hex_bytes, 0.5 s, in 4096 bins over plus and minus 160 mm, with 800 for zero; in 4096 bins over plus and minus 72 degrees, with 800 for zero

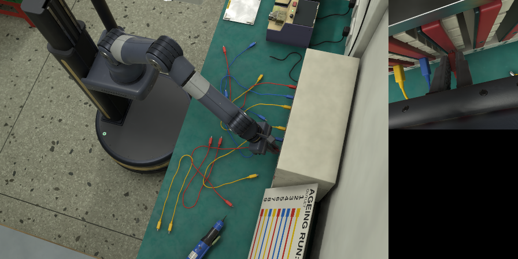R 139 1418 469, 57 80 -18, -30 0 -95, 11. Base. Camera 2248, -11 92 37, 99 11 0

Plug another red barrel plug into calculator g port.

82A80481A800800800FFF800800800
